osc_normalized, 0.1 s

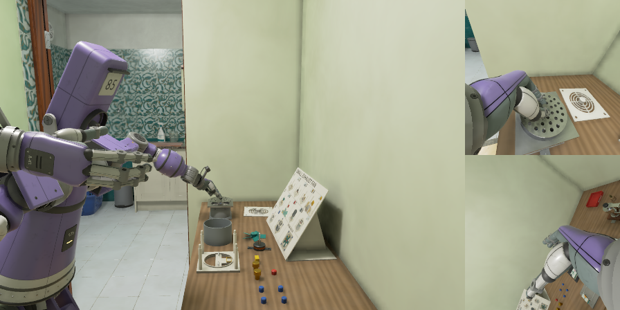R 427 -343 1379, 43 90 2, 84 -40 -36, 96, tips 15 -12 123, 21 106 124, 4 106 125, -13 107 122. L 304 790 963, 64 16 -75, 25 -97 0, 2, tips 16 -34 124, 16 -58 126, 6 -45 63, -10 -43 56. Base. Camera 716 -848 1455, -20 97 -16, 98 20 -1

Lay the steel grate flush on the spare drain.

[0.000, 0.000, 0.000, 0.000, 0.000, 0.000, -1.00, 0.000, 0.000, 0.000, 0.000, 0.000, 0.000, 0.000, 0.000, 0.000, 0.000, 0.000, 0.000, -0.005, 0.000, -0.010, 0.009, 0.018, 0.005, 1.00, 0.000, 0.000, 0.000, 0.000, 0.000, 0.000, 0.000, 0.000, 0.000, 0.000, 0.000, 0.000, 0.000, 0.000, 0.000]
